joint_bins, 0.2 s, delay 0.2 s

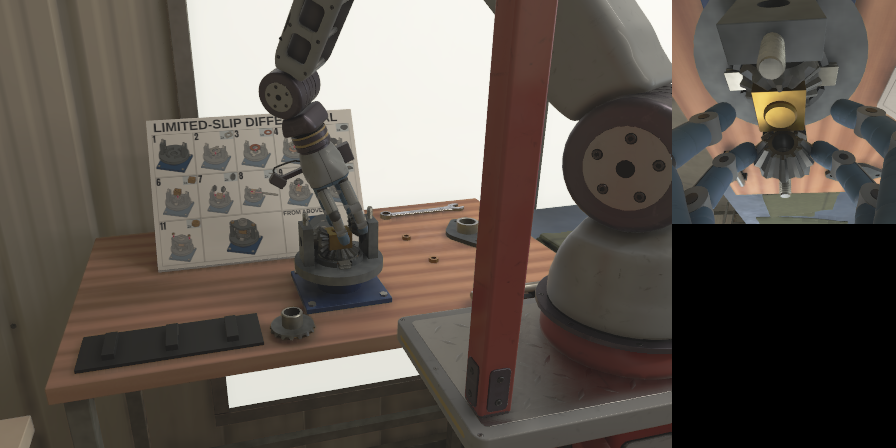R joints -32 38 110 -24 46 51, 670 187 124, -1 -35 -94, 100 -2 0, 70, tips 18 -43 146, 18 43 147, -18 29 148, -18 -30 148. Torso joints 515. Base. Camera -237 421 496, 90 -21 -37, -24 -97 -2

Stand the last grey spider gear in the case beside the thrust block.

128 131 128 127 125 130 142 128 128 128 128 128 128 128 128 128 128 128 128 128 128 128 128
